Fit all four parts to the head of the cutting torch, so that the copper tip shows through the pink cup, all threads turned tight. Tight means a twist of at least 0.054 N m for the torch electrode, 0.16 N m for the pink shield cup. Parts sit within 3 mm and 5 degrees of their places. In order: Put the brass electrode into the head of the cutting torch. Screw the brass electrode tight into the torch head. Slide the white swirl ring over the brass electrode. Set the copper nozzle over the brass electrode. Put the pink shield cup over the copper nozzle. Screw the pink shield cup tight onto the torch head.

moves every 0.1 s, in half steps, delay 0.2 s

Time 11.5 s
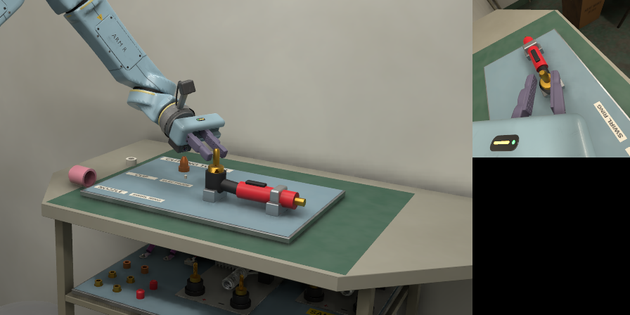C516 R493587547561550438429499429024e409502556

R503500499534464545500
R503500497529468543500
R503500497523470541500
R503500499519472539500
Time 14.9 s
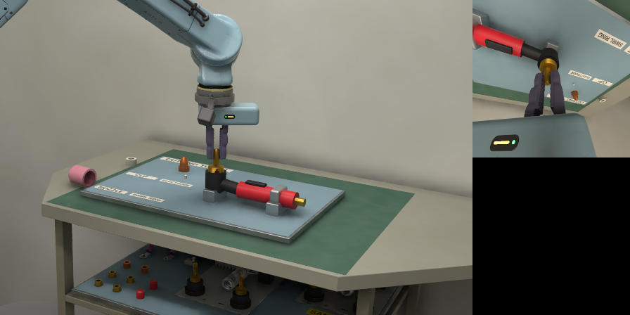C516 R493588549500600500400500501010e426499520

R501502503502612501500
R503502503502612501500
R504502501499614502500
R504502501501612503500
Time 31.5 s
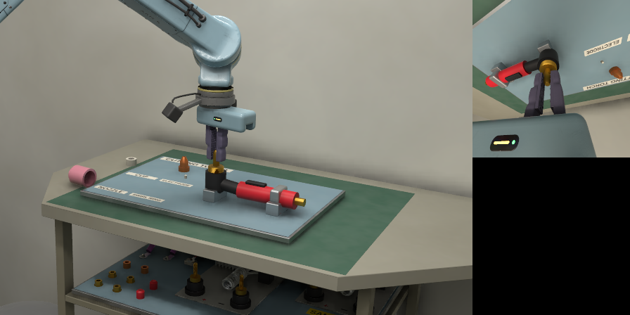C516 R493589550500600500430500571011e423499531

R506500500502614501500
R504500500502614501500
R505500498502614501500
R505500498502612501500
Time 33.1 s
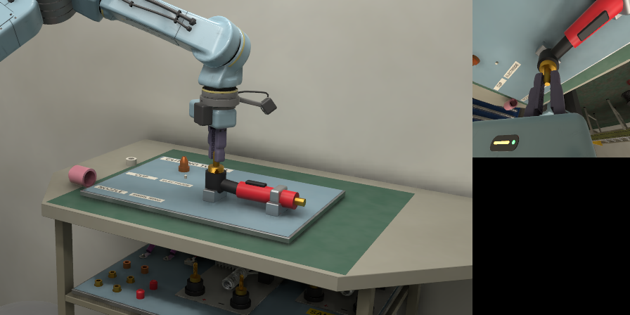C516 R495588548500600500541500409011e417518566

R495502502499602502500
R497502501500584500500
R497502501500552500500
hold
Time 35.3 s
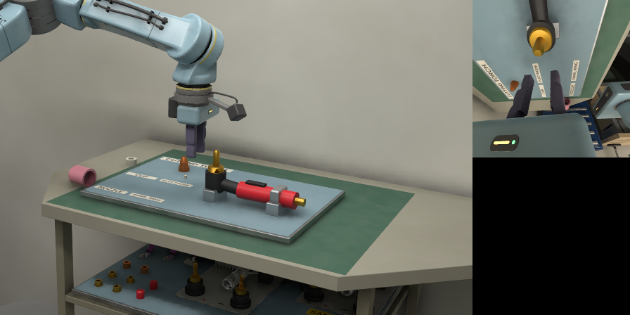C516 R481589554500600500471500404029e407523578

R418524548500432500500
R419524551500432500503
R421524551500434500500
R418526553500434500500
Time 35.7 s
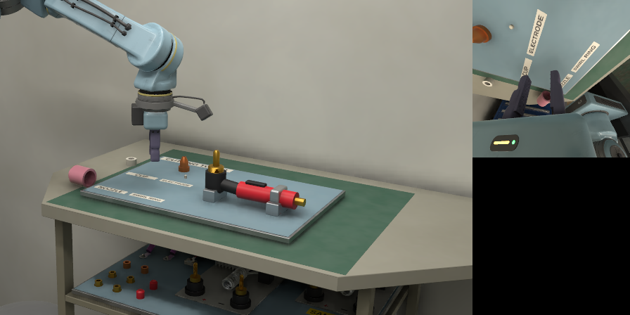C516 R463594564500600500523500403036e390515581

R421526551500438500500
R427524547499442502500
R440522540499452502500
R458520527500466500500
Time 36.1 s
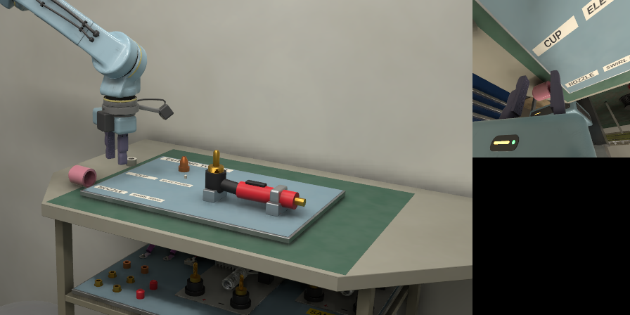C516 R445600575500600500566500425037e376509581

R477514515500482500500
R492508505
hold
hold
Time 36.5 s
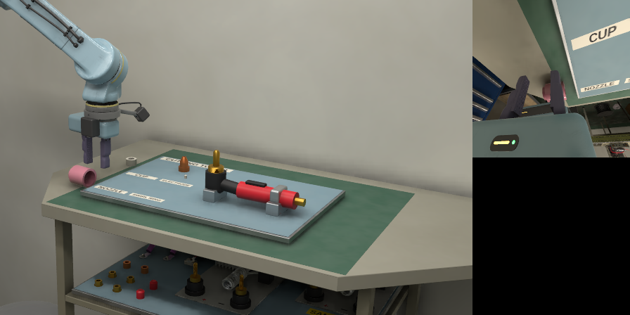C516 R437604581500600500581500442037e369507581

hold
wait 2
R507500511500496500500
R514498525500492500500
R524496543500486500500
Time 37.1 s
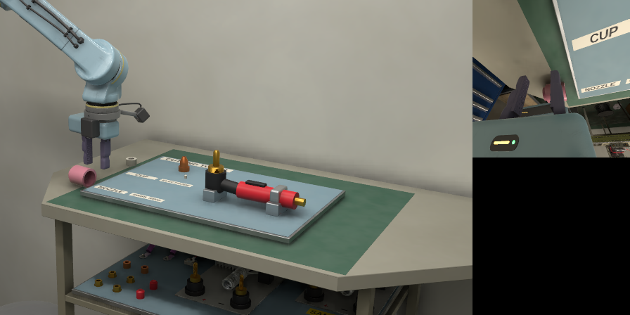C516 R438604581500600500581500442037e369507581

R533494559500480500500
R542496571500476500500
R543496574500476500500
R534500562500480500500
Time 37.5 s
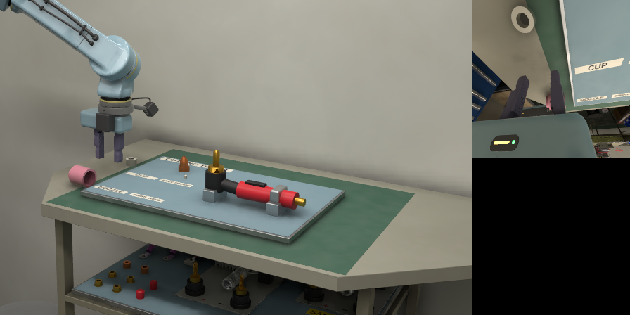C516 R444603591500600500588500452037e372510583

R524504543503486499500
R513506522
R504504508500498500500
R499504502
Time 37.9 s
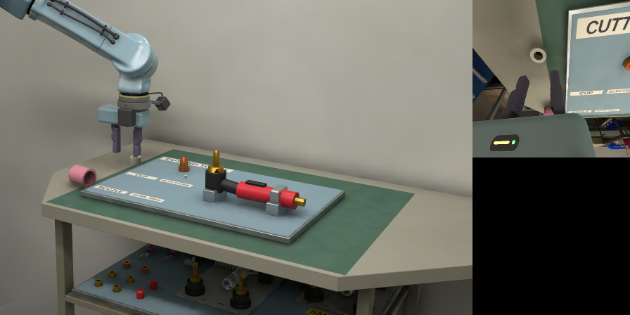C516 R450603603500600500593500464037e379516586

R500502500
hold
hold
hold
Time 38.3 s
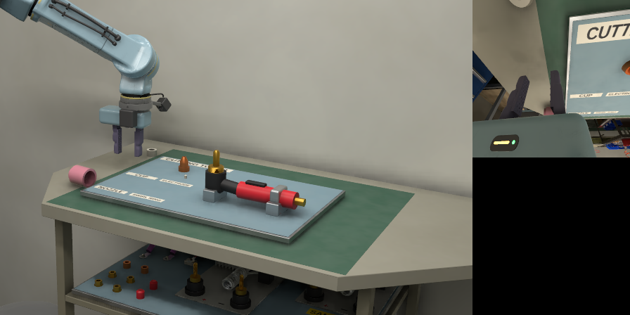C516 R451604604500600500594500465037e379517586

R499500504500488500500
R498498510500472500500
R496496518500450500500
R490496526500430500500
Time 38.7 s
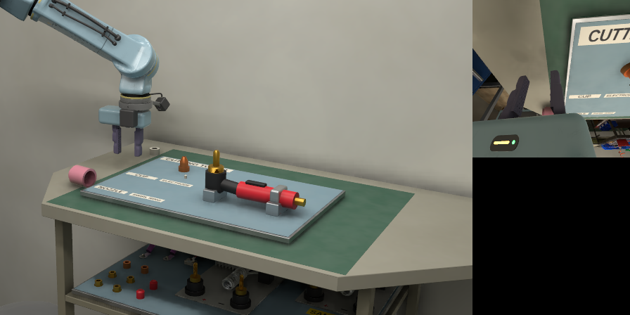C516 R450604604500600500596500471037e379516586

R486496531501414498500
R483496534500402500500
R480494535500400500500
R478494535500400500500e507484486
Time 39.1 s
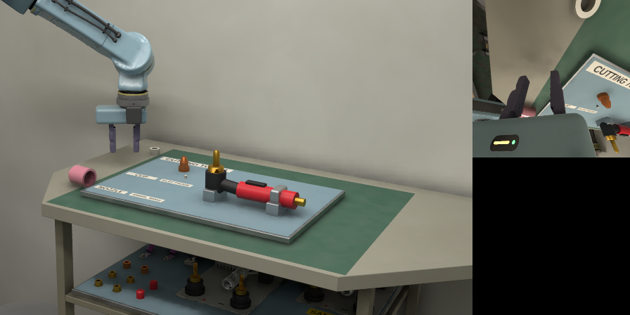C516 R448603610500600500596500527037e381513583

R476494529500410500500
R478496524500420500500
R485498516500444500500
R490498509500464500500
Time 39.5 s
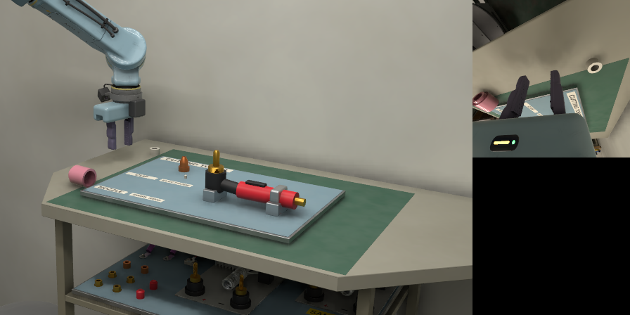C516 R443602618500600500548500588037e384508579

R496500505500484500500
hold
R500500500500500500500
hold
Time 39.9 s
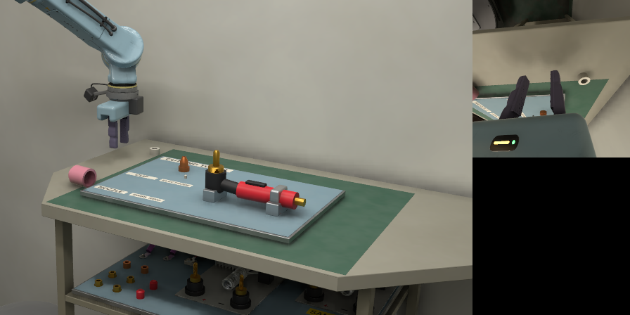C516 R441602619500600500533500594037e385508578

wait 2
R508500507
R518500513
R536500524
R551500534
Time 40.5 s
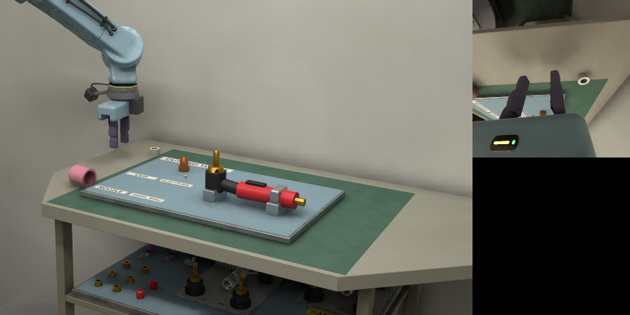C516 R442601619500600500533500594037e385508578

R561502542
R561504542
R548506533
R532508523
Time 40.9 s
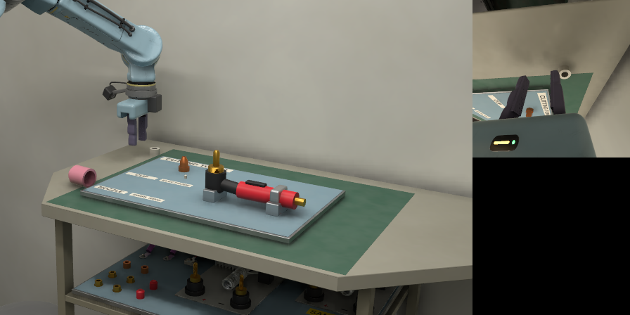C516 R452602627500600500533500594037e393517582

R517506513
R507506505
hold
hold
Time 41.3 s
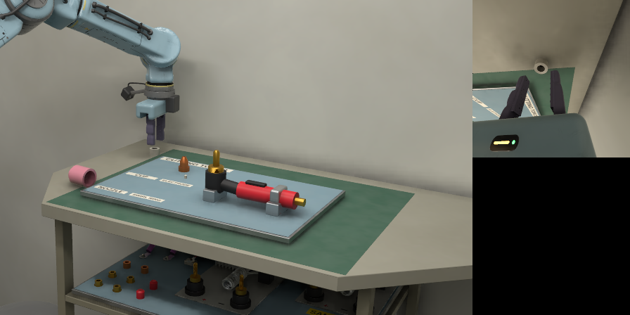C516 R460603632500600500533500594037e400525584

hold
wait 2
R498504499500500500496
R496510499500500500494
R494518498
